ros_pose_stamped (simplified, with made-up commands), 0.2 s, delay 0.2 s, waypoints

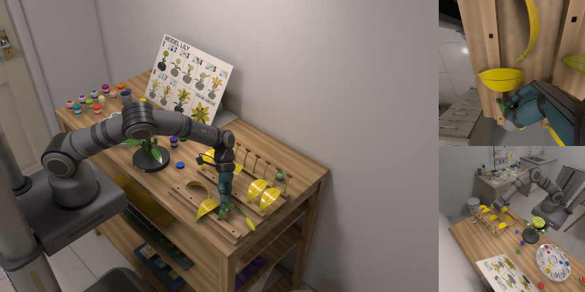R 368 -349 58, -69 -69 -22, 27 4 -96, 0, tips 13 35 102, 18 46 103, 3 46 102. Base. Camera -243 -942 1022, 54 55 -64, 71 -70 0
pose: {position: {x: 0.3678, y: -0.3492, z: 0.0582}, orientation: {x: -0.356, y: -0.696, z: 0.594, w: 0.191}}
gripper: {position: 0.0000}
thumb: {thumb_x: 0.0134, thumb_y: 0.0346, thumb_z: 0.1021}
index: {index_x: 0.0177, index_y: 0.0458, index_z: 0.1033}
middle: {middle_x: 0.0030, middle_y: 0.0461, middle_z: 0.1019}
base: {forward: 0.0000, left: 0.0000, turn_left: 0.000}

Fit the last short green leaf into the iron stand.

pose: {position: {x: 0.3677, y: -0.3350, z: 0.0982}, orientation: {x: -0.354, y: -0.696, z: 0.595, w: 0.190}}
thumb: {thumb_x: 0.0138, thumb_y: 0.0456, thumb_z: 0.0973}
index: {index_x: 0.0180, index_y: 0.0401, index_z: 0.1007}
middle: {middle_x: 0.0036, middle_y: 0.0411, middle_z: 0.0988}
base: {forward: 0.0000, left: 0.0002, turn_left: 0.000}
